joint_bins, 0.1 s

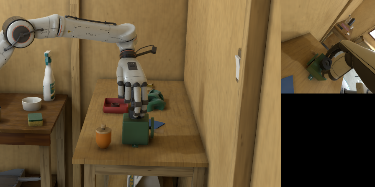R joints -14 36 65 -71 108 71, 714 25 127, -1 -1 -100, 4 -100 1, 64, tips 22 23 177, 34 108 178, 9 109 178, -14 57 88, -30 55 80. Torso joints 369. Camera 398 -1622 726, 19 93 -30, 98 -19 3

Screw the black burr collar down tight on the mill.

129 116 146 137 97 119 121 128 128 128 128 128 128 128 128 128 128 128 129 128 128 128 128
